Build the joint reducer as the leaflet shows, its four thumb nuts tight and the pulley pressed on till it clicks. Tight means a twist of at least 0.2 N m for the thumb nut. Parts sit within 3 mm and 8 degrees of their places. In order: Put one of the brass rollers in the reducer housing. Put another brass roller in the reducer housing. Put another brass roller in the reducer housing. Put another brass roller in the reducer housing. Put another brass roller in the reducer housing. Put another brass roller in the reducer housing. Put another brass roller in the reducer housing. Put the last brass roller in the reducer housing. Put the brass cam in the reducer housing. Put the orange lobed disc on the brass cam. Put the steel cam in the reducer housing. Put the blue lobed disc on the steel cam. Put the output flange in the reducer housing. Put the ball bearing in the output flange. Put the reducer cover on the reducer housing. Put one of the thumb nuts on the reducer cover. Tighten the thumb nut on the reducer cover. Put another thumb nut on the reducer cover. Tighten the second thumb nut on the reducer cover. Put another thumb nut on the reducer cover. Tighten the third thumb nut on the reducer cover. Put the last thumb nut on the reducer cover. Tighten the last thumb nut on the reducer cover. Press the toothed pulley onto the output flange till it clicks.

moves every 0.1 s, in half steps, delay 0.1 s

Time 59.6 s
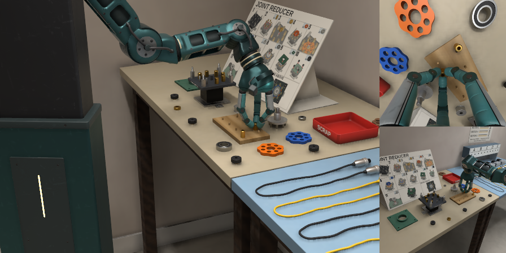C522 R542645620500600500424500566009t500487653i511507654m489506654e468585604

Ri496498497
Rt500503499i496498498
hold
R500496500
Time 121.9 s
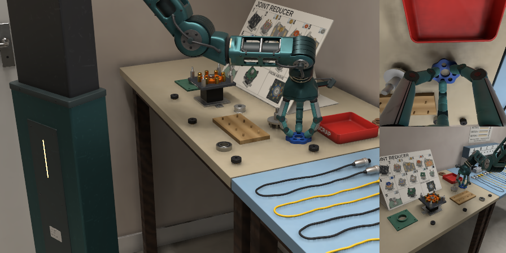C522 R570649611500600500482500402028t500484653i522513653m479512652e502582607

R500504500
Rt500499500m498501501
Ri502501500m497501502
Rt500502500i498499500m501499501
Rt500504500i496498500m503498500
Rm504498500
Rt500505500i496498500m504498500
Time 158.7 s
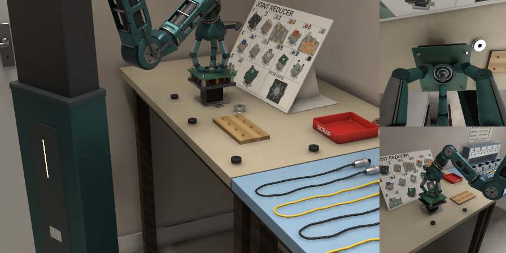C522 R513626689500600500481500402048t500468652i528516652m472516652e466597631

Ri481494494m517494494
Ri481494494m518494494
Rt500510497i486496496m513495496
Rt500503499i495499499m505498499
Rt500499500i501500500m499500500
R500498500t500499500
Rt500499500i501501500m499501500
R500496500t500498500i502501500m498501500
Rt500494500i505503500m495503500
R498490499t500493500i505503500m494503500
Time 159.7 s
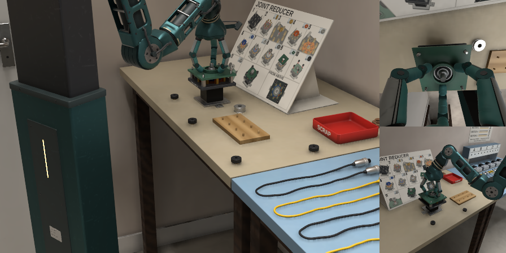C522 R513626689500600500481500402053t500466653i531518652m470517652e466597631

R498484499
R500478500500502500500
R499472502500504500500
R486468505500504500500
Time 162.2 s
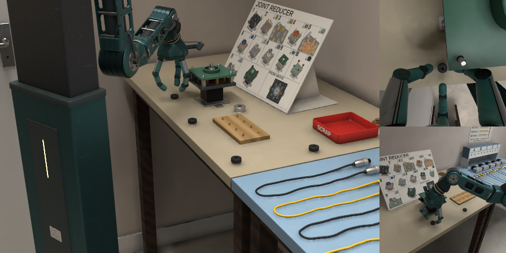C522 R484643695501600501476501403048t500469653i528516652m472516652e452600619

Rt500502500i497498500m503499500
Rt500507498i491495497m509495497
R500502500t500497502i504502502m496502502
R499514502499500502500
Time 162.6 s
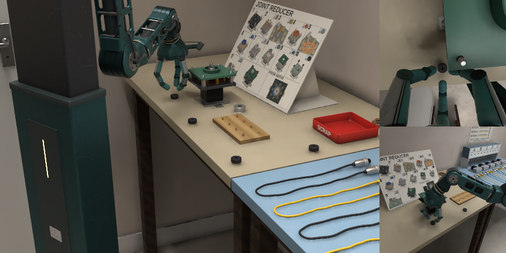C522 R484643695501600501476501403029t500477651i519511651m481511650e452600619

R497526500
R500526500i502501501m498501501
R500522500t500499500
R500520500
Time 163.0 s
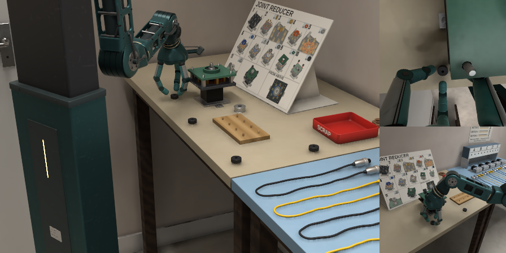C522 R483646695500600500476500403035t500474652i522513652m478513652e452600619

R498518499
R498510499
R500504500
hold
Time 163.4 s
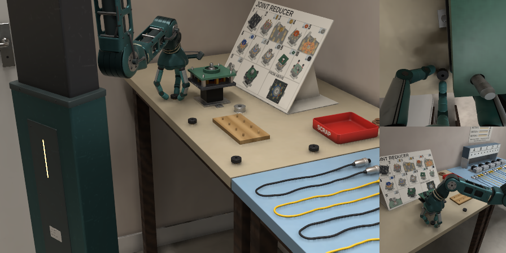C522 R483651695500600500476500403036t500474652i523513652m477513652e452600618

hold
Rt500502500i498499500m502499500
Rt500505500i496498500m504498500
hold
Rt500505500i496498500m504498500
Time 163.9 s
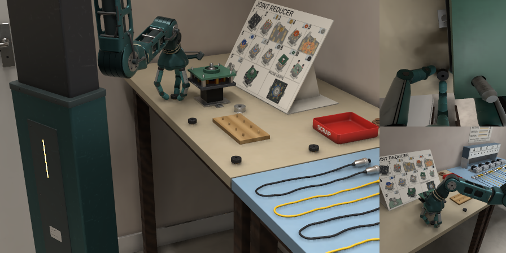C522 R483651695500600500476500403032t500476652i521512652m479512652e452600618

Rt500505500i496498500m504498500
Rt500504500i496498500m504498500
Rt500505500i496498500m504498500
Rt500502499i498499499m502499499
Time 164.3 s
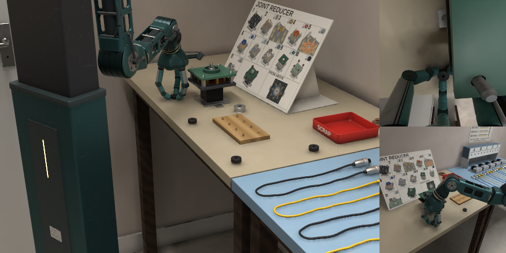C522 R483651695500600500476500403022t500482653i517510653m483510653e452600618

Rt500505497i493496496m506496496
Rt500508496i489494494m510494494
Rt500508496
Rm510494495
hold
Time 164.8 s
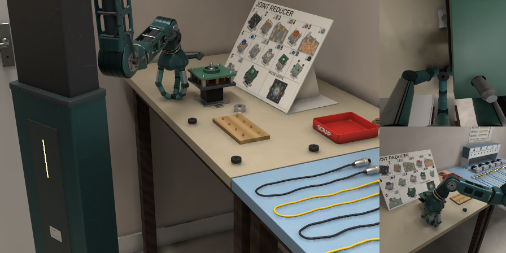C522 R483651695500600500476500403020t500482652i516509652m484509652e452600618

hold
R500486500
R500470500
R499450502500498500500
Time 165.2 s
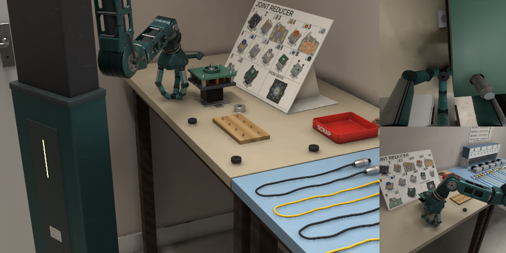C522 R483650695500600500476500403020t500483652i516509652m484509652e452600618

R498436503500494500500
R494432508500482500500
R492432514500470500500
R492442514499464502500
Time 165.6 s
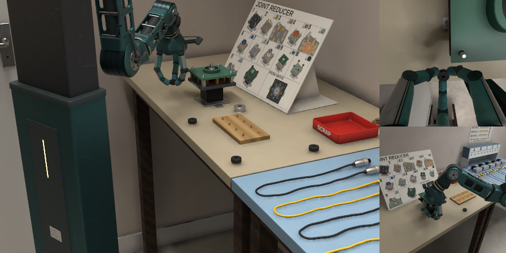C522 R483639696500600501479501402020t500483652i516509652m484509652e453599621

R496454515499464502500
R508462516500464500500
R520466513500462500500
R540472510499462502500
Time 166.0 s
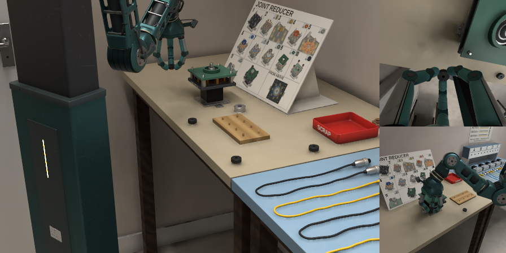C522 R482626699500600501510501400020t500483652i516509652m484509652e457599629

R558478509499464502500
R576482510500464500500
R585484507500464500500
R588484507499464502500
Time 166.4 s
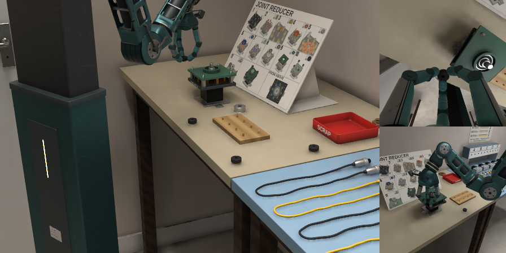C522 R494621701500600501537500407020t500483652i516509652m484509652e467596638

R588486507500466500500
R581488506500468500500
R569494505500472500500
R545506504498480499500
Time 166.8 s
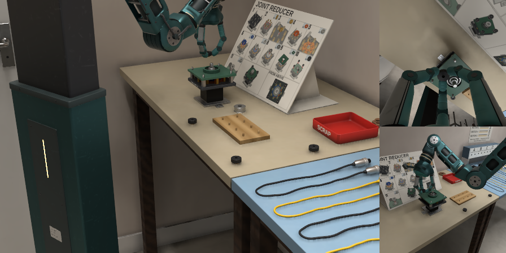C522 R513618703499600500560501420020t500483652i516509652m484509652e482589647

R523518503498490499500
R509514502
R503504500501500498500
hold
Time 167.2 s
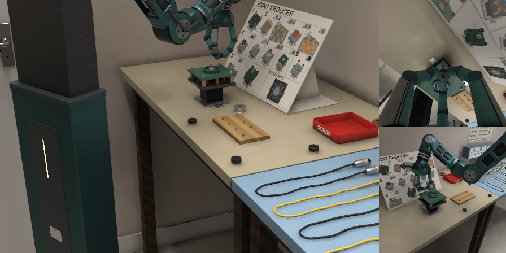C522 R520620703499600499568500427020t500483652i516509652m484509652e486585649

R498500499
R497502500
R499514502
R498524503
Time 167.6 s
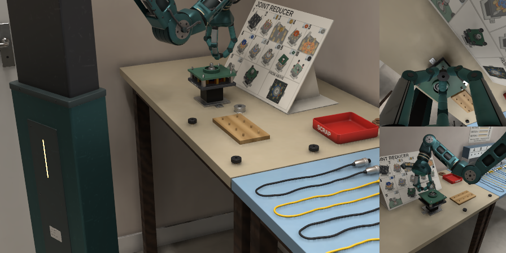C522 R520620703500600500568500427020t500483652i516509652m484509652e486586649

R497520500
R500512500
R500510500501500498500
R500510500
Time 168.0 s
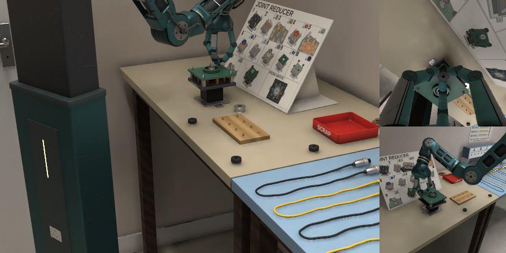C522 R520624704500600500568500427020t500483652i516509652m484509652e485586648

hold
hold
hold
R500500500500534500500
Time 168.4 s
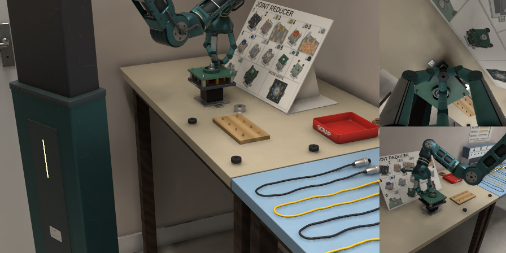C522 R520625704501600500568500427020t500483652i516509652m484509652e485587648

R500500500500566500500
R498500499500578500500
R498502499500580500500
R498502499500580500500
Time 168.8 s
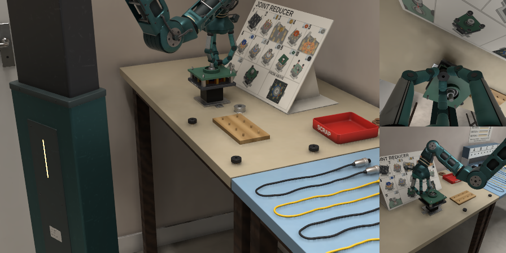C522 R520626704500600500527500404020t500483652i516509652m484509652e480590644

R497500500500574500500
R497500500500546500500
hold
hold
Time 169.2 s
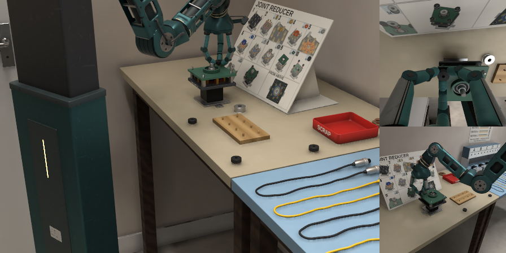C522 R520625704500600500485500401020t500483652i516509652m484509652e475593642

R497500500500500500500
hold
Rt500505498i492496496m507496497
Rt500502499i497499499m502499499
Rt500499500i501500500m499500500
Rt500499500m499501500
Rt500498500i501501500m498501500
Rt500498500i502501500m498501500
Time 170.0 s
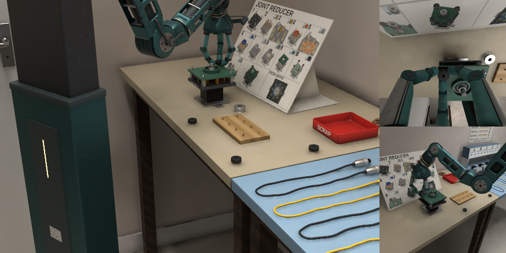C522 R520625704500600500484500401023t500481652i518510652m483510652e475593642

Rt500495500i504502500m496502500
Rt500495500i505503499m496502500
Rt500496500i503502500
Rt500497500
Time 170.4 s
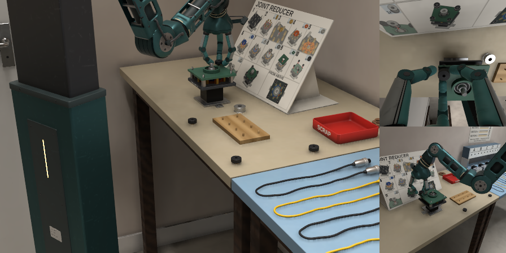C522 R519626704500600500484500401033t500476652i522513652m479512652e475593642

Rm499501501
hold
R500502500
hold
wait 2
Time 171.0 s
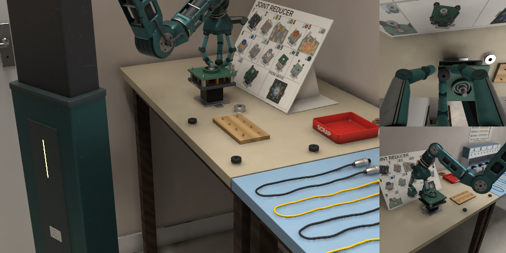C522 R519626704500600500484500401036t500474652i523513652m477513653e475593642

R496500522
R493498540
R493498520
R493500490i497498499
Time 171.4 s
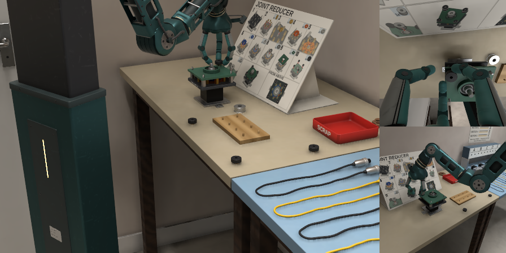C522 R519626708500600500484500401038t500474652i526515653m477513653e475592644

R488502476i495497499
R482500474
R475500483i494497499
R474500491i493496498
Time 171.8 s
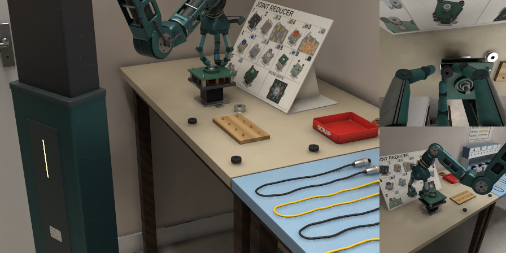C522 R517626704500600500484500401039t500474652i526515654m477513653e473593641

R487502478
R505502466i492496497
R516500479i497498499
R520498500i502501501
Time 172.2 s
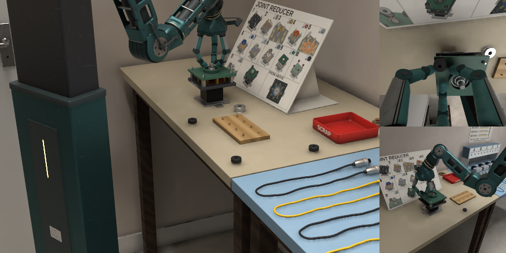C522 R515626699500600500484500401034t500473652i520511651m477513653e471595638

R525500507t500501500i503502501
R529500502t500502500
R528500493t500503500
R525500487t500504499
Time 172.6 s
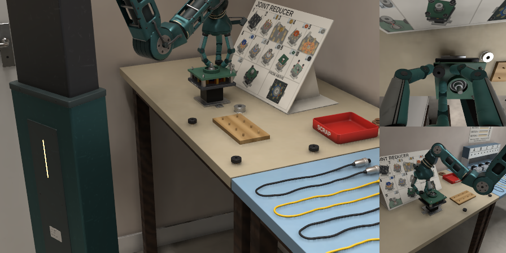C522 R518626701500600500485500401037t500471653i522513652m477513653e473594639

R524500501t500506499
R519500517
R506500522
R493500520t500499500
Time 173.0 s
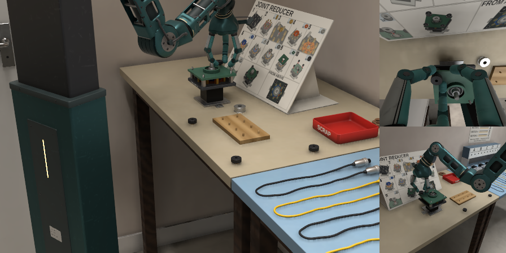C522 R524626702500600500484500401035t500476653i522513652m477513653e477592641

R490500523
R495500526t500498500m502499499
R503500525m503498499
R506498522m504497498
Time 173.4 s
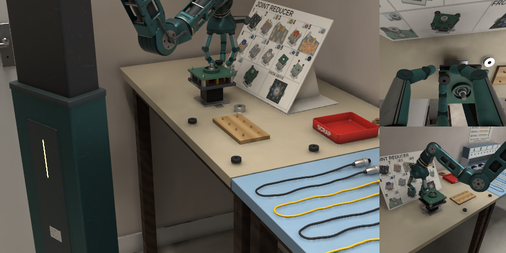C522 R522626706500600500484500401038t500474653i522513652m474515654e477591644

R487500518m506497498
R467500510m507496498
R472500494m503498499
R489500479m499500500
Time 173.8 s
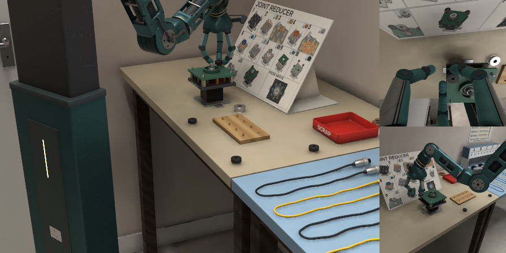C522 R519626709501600500484500401036t500474653i524514653m479512652e476591645

R488502473
R481500475i496498499
R475500483
R474502491i495497498
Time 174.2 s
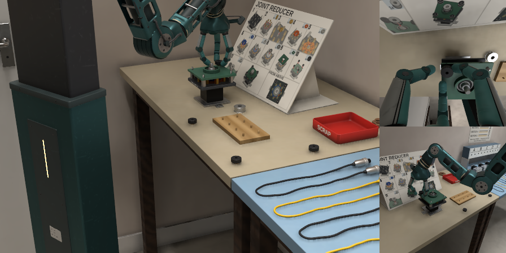C522 R517626704501600500484500401038t500474653i526515653m478513652e473593641

R489502479i494496498
R505500466i493496498
R516500479i497498499
R520500500i501501500
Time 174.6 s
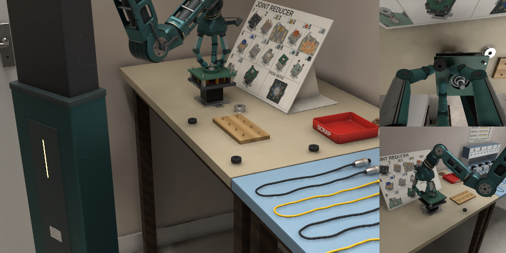C522 R515626699500600500484500401035t500473653i521512652m478513652e471595638

R525500507i502501501
R529500502i502501501
R528500493t500503499
R525500487t500504499
